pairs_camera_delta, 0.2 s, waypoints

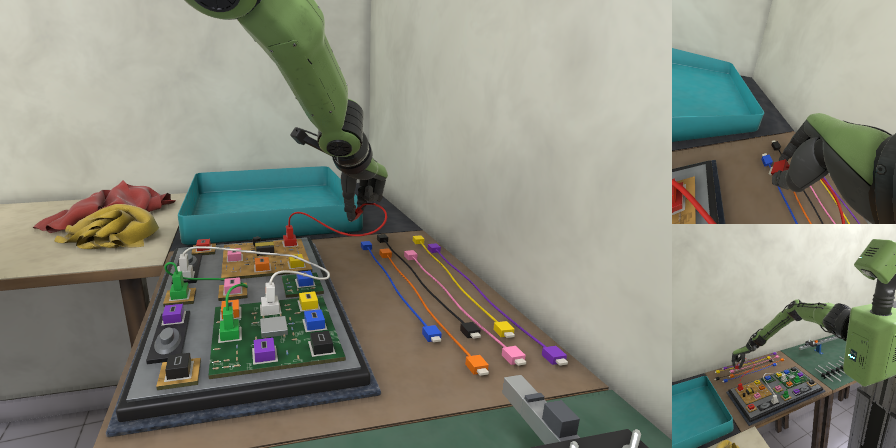R 39 -26 857, -8 85 52, 57 -39 72, 6, tips 15 32 125, 16 62 126, 6 44 69, -10 40 61. Base. Camera 359, -1 -95 -32

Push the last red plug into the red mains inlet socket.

position x=-14 y=+0 z=+1 rotation rx=-8.2 ry=-4.4 rz=-9.4 grip=-6 thumb thumb_x=+2 thumb_y=+13 thumb_z=-3 index index_x=+2 index_y=-10 index_z=-3 middle middle_x=+0 middle_y=+0 middle_z=-3 ring ring_x=+0 ring_y=+0 ring_z=-2 | base forward=+0 left=+0 turn_left=+0.0
